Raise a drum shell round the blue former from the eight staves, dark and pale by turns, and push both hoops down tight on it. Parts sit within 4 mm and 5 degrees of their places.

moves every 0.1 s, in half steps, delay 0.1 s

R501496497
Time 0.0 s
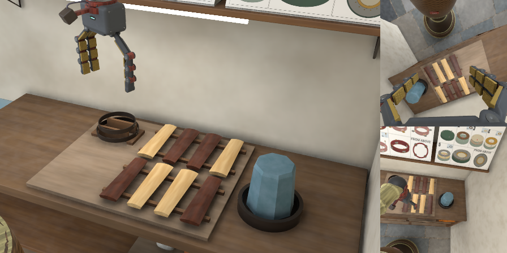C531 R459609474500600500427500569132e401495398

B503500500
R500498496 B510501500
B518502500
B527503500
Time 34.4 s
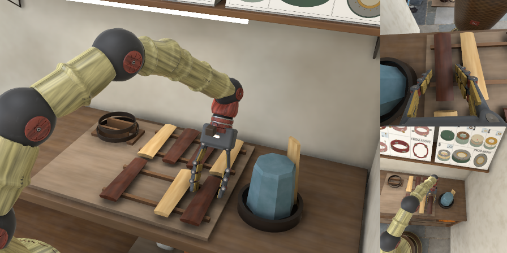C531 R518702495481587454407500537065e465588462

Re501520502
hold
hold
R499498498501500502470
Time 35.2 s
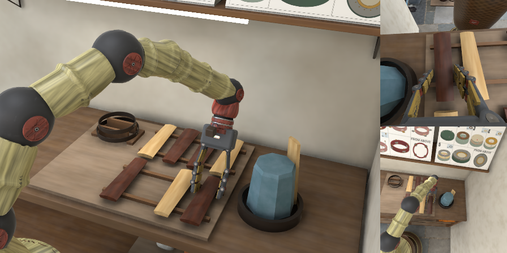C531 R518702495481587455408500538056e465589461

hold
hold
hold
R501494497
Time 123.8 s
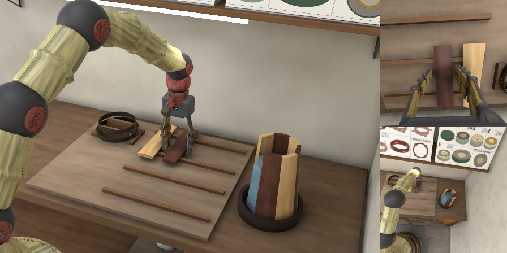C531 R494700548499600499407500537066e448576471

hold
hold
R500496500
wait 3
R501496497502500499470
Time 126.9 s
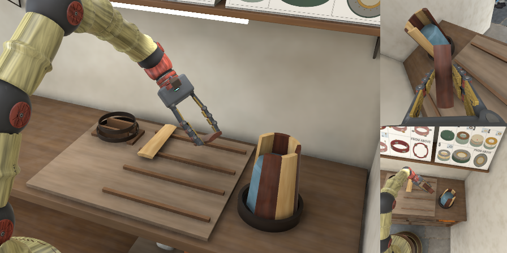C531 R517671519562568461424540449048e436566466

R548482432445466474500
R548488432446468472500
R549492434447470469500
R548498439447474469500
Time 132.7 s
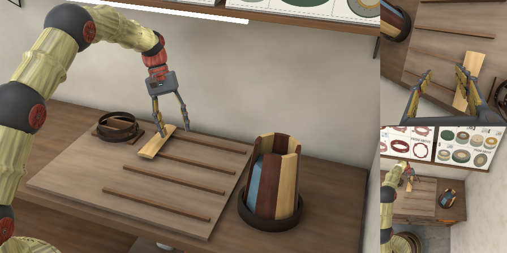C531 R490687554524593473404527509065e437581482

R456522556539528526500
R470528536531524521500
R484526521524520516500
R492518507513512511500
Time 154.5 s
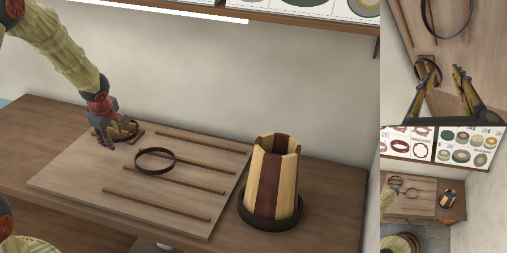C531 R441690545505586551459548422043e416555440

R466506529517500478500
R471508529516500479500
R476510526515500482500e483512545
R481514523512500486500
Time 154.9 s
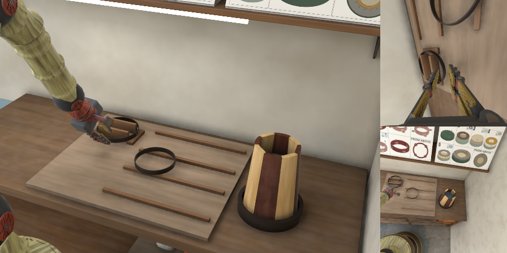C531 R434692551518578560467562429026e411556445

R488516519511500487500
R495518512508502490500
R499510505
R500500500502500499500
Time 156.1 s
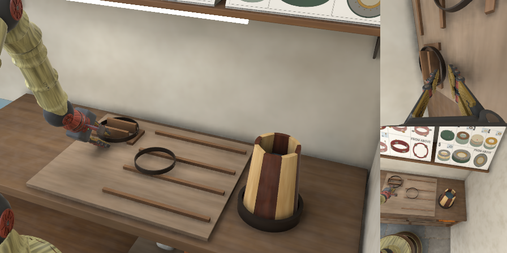C531 R432700558526571565473570434026e409562455

R506498515
R512494523502500499500
R509490520507500496500
R505486504517500493500
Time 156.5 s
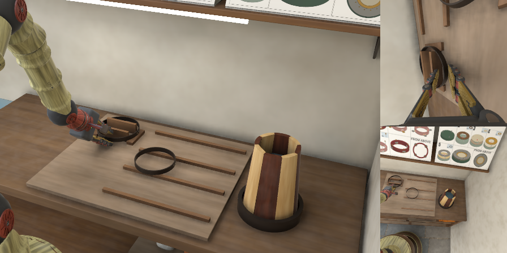C531 R434701562527570566474571435027e410564458

R500482496536500486500
R499480494551500479500
R497488490557500478500
R496490493555500479500
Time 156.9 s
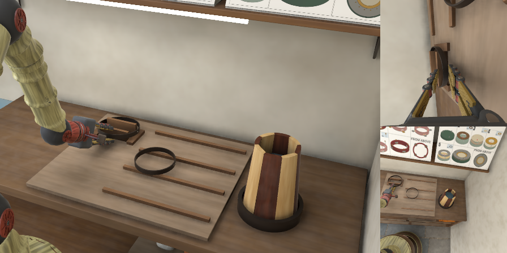C531 R434698561533548581483588456027e409569459

R497494495549500480500
R498496492539500484500
R498496492524500490500
hold
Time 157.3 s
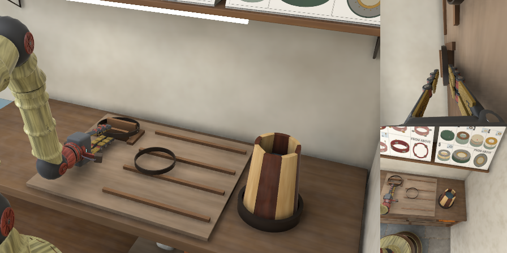C531 R433698560537516591494599485026e407584468

hold
hold
R501498497500500500480
hold
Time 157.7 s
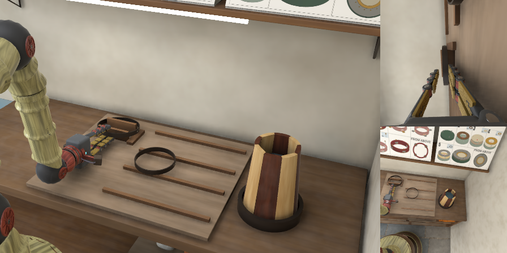C531 R433698560537514592495599487026e407587469

hold
hold
hold
hold
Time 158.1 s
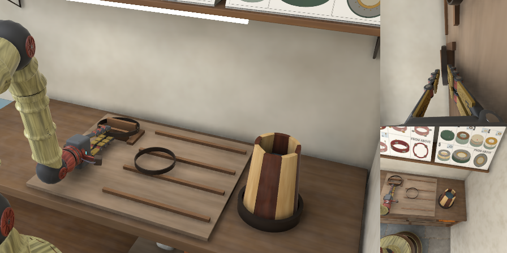C531 R433698560537514592495599487018e407587469

hold
hold
R501494497503500501500
R498490492510500497500
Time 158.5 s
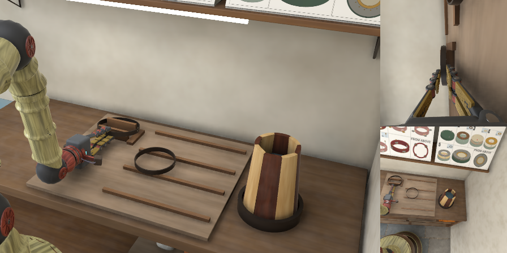C531 R433698560537514592495599487015e407587469

R497484488515500494500
R496474486519500493500
R500462488519500493500
R513452483513504495500
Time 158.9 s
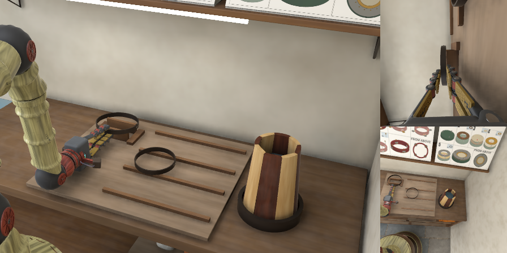C531 R433695558537504593498600497015e407590470

R532444476506508494500
R559444458502512496500
R581448445502518496500
R595452437502522496500
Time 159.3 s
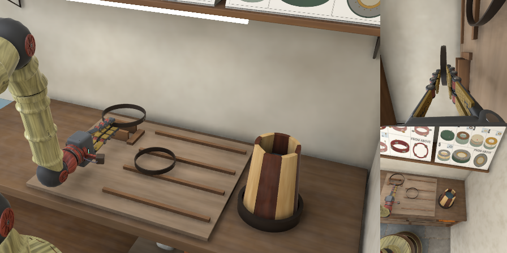C531 R441685552543499590501600500015e409584465

R598454435501524495500
R600456434501526495500
R602456433502528496500
R600458434502530496500
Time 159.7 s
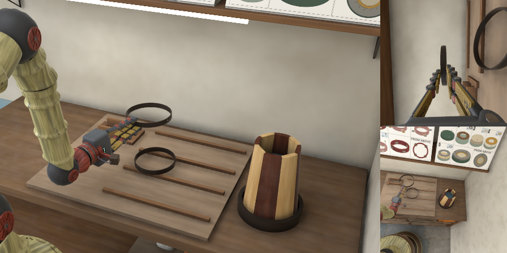C531 R462676539557498582504600500015e416577456

R599456432501532497500
R599456432501532497500
R599454432502532496500
R600454434502534496500
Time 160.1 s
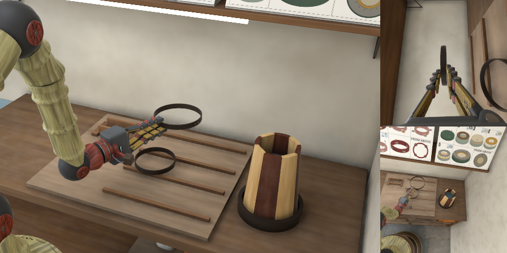C531 R482667525573497568506600499015e420571448

R600456434501536497500
R597454433502536499500
R597452433503536498500
R597452433503536498500
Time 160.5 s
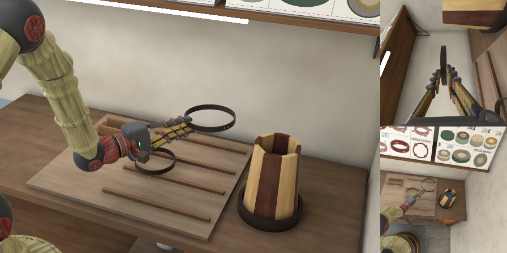C531 R503659512587496548506600498015e424566442

R599452432502538499500
R599454432503540501500
R597456433505540501500
R592466436505538501500
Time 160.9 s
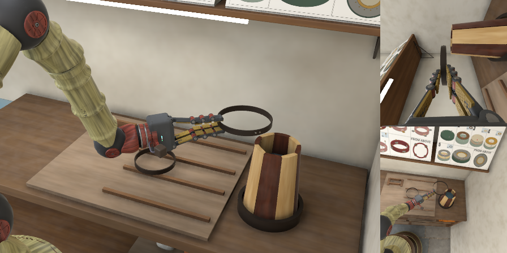C531 R521651500596495527506600497015e427562438

R584476441505536501500
R563500453504530502500
R540516469504522502500
R519516484
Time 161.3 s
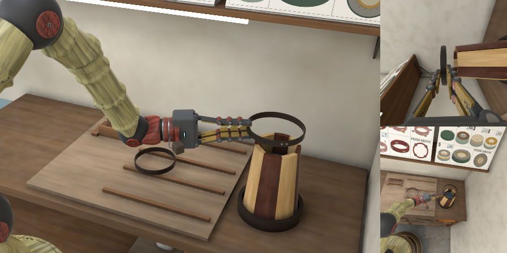C531 R539647487600497500503600499015e433562439

R506506494
hold
R498496497
hold
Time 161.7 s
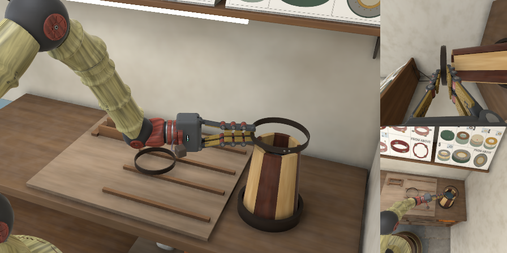C531 R540649486600497497503600500015e435564441

hold
R495506499500500496500
R490518499500500493500
R492536498499500494500
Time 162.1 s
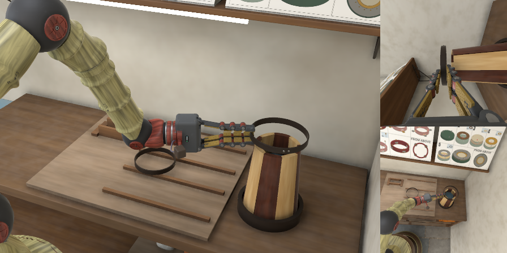C531 R540650486600496497504600500015e435564442

R499546498
R501564497
R501576497
R499580498
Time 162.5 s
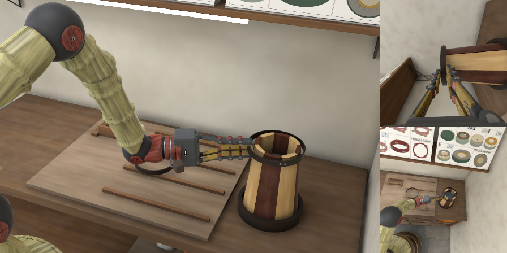C531 R539662486600494497506600499015e440571448

R498572497
R498544497
hold
hold
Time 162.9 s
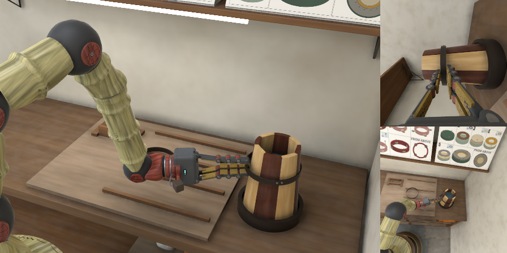C531 R539675487600494497506600499015e445582455

hold
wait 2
R501496497502500499510
R501496497502500499505
hold
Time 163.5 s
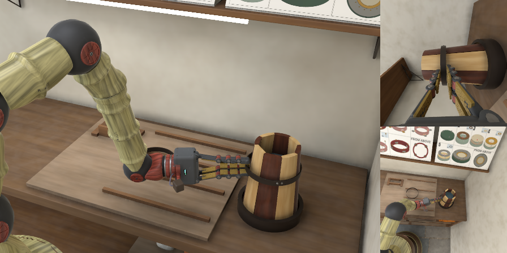C531 R539675486600494497506600499015e445582455

hold
hold
hold
R502506496499500505500
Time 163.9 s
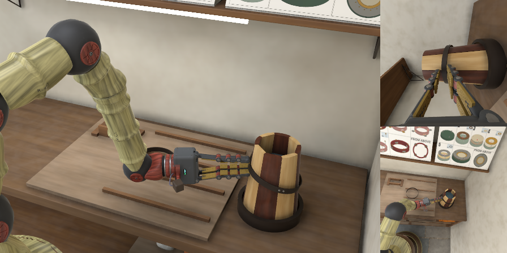C531 R539674486600494497506600500020e445582455

R501518497500500516500
R500528496502500520500
R500532496503500517500
R500534496500500512500
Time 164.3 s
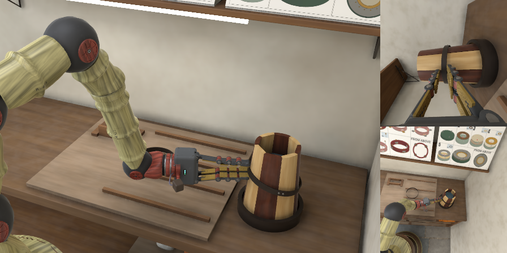C531 R539678486600502497498600500020e445580455

R499534498500500507500
R499536498500500504500
R499536498
R499526498
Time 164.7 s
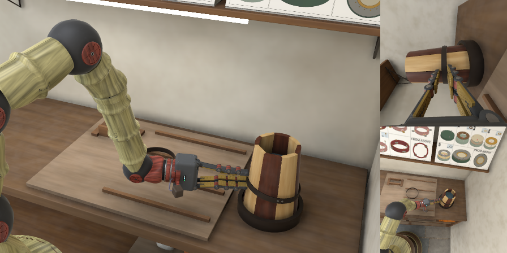C531 R538686486600508497492600500021e446583457

R501512497
R501500497
hold
hold
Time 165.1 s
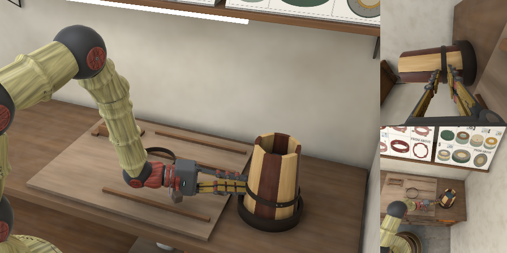C531 R538690486600508497492600500020e447585458

R501504497
R501514497
R502520499
R502518499
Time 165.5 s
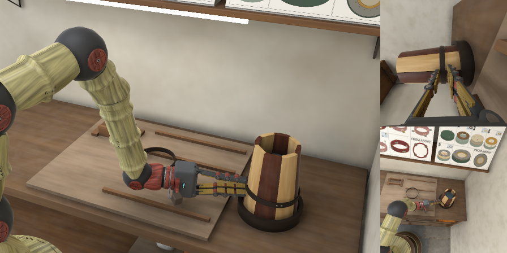C531 R538691486600508497492600500021e448587459

hold
R502506496
R502504496499500503497
hold
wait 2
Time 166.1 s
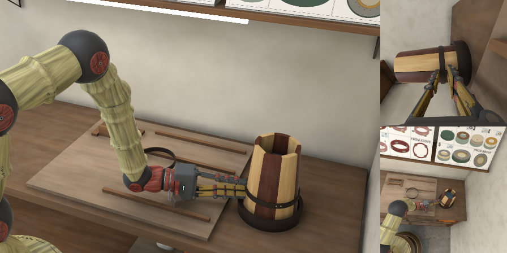C531 R538693486600508497492600500021e449589460

hold
R502504496499500503496
R502504496499500503510
hold
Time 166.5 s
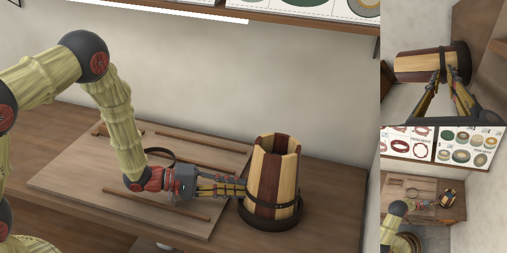C531 R538693486600508497492600500018e449589460

hold
R491500496502498503540
R479496496502498503540
R470490497501500502540
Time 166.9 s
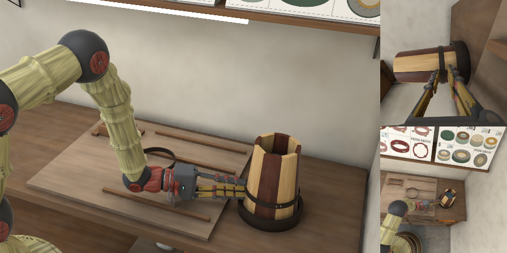C531 R537693486600509497491600500026e448588460

R468486501501502502540
R464486503511504507540
R458486508524504514540e460468484
R450480518538508521540
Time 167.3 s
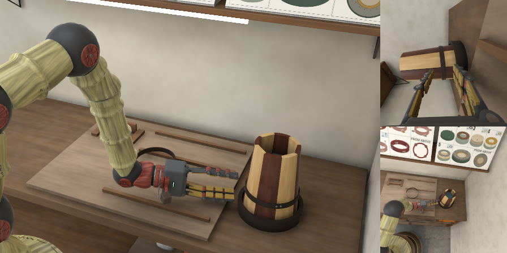C531 R530691487599512497488599506059e443585460

R440478528548512525540
R436472540551516528540
R432478545551518530540
R430480551551522530540
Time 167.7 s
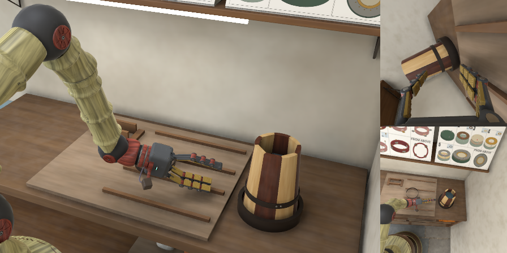C531 R517687494595531495473588539095e432574454

R429482553549524531532
R427486557548526530500
R425490558545528529500
R424496559543530530500
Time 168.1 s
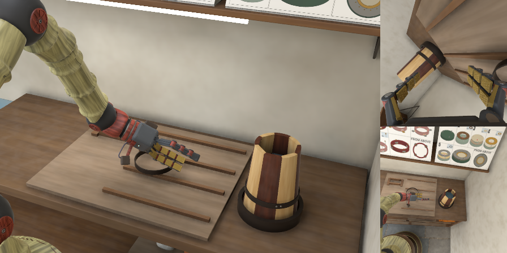C531 R502685505585552494467563571129e423565450

R422500560541532529500
R420504561538536529500
R420510561535538528500
R422518560534542526500
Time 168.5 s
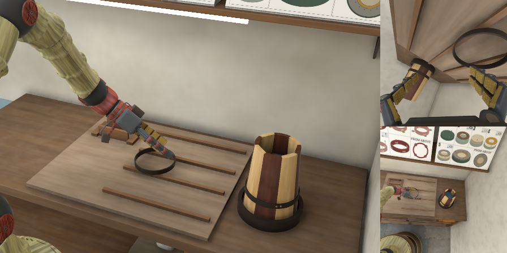C531 R485686518572569492478533592131e418562451

R422524560532544527500
R426530560530546527500
R433536556527548526500
R446544546521548524500
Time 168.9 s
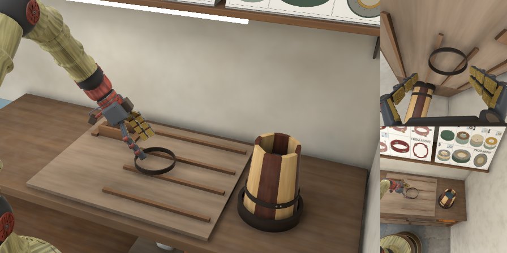C531 R470692531556582489505510599131e416565459

R464548533518544522500
R490544515516536519500
R508536502513528513500
R511518496507516508500
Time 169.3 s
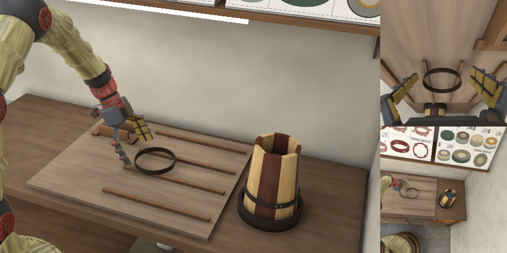C531 R464701537540590485533501594131e418570468

hold
hold
hold
R501498497
